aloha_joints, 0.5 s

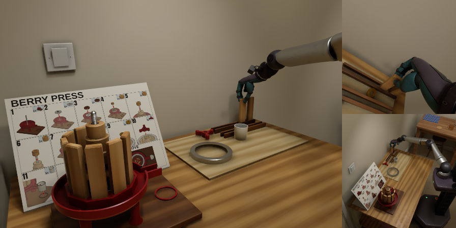R joints 64 80 60 42 -48 32 -17, 662 -500 135, 16 -5 -99, 93 -31 17, 7, tips 15 36 124, 24 59 125, 6 58 126, -10 40 64, -21 39 57. Torso joints 695. Base. Camera 187 526 402, 64 -71 -29, -75 -66 -3
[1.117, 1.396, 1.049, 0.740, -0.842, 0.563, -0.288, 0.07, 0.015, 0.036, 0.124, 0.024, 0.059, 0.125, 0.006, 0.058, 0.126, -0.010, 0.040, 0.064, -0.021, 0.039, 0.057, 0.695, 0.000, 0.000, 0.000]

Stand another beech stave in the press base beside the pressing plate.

[1.139, 1.314, 1.081, 0.797, -0.834, 0.620, -0.277, 0.00, 0.017, 0.057, 0.117, 0.022, 0.050, 0.121, 0.005, 0.046, 0.120, -0.010, 0.041, 0.058, -0.021, 0.040, 0.053, 0.696, 0.000, 0.000, 0.000]
